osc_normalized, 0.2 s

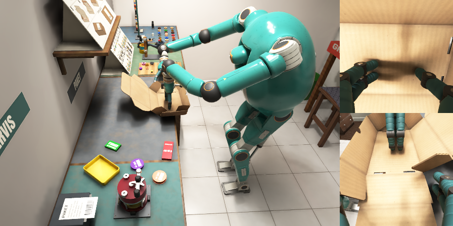R 523 -156 36, -6 80 -59, 100 9 1, 126, tips 0 -92 135, 12 72 146, -12 72 146. L 513 18 19, 0 -1 -100, -5 100 -1, 64, tips 0 41 145, 12 -39 146, -12 -39 146. Base. Camera 550 1109 838, -3 -77 -63, -100 4 0

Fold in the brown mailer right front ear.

[0.004, 0.010, 0.024, 0.000, 0.000, 0.000, -1.00, 0.000, 0.000, 0.000, 0.000, -0.009, -0.001, 0.000, -0.020, -0.001, 0.000, 0.000, 0.000, 0.000, 0.000, 0.000, -0.08, 0.000, 0.000, 0.000, 0.000, 0.000, 0.000, 0.000, 0.000, 0.000, 0.000, 0.000, 0.000]
